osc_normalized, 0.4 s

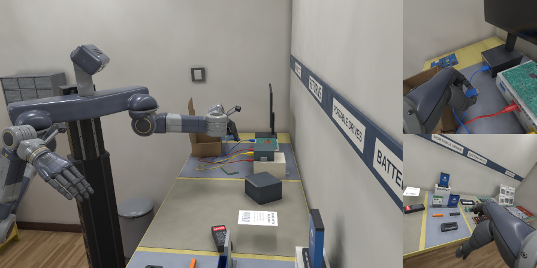R 464 -161 261, 25 38 -89, 94 13 31, 96, tips 15 -12 123, 21 106 124, 4 106 125, -13 107 122, -28 104 102. L 8 771 90, 26 28 -93, 73 -68 0, 7, tips 15 -32 124, 16 -62 125, 7 -45 63, -10 -43 56, -22 -42 51. Base. Camera 1323 -313 656, -80 52 -30, 56 83 -6

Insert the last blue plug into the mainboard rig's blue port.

[0.000, 0.000, 0.000, 0.000, 0.000, 0.000, -1.00, 0.000, 0.000, 0.000, 0.000, 0.000, 0.000, 0.000, 0.000, 0.000, 0.000, 0.000, 0.000, 0.000, 0.000, 0.000, 0.016, 0.012, -0.027, -0.008, 0.009, -0.001, 1.00, -0.003, 0.056, 0.022, -0.008, -0.053, 0.018, 0.000, 0.000, 0.000, -0.006, 0.001, -0.006, 0.000, 0.000, 0.000, 0.000, 0.000, 0.000]
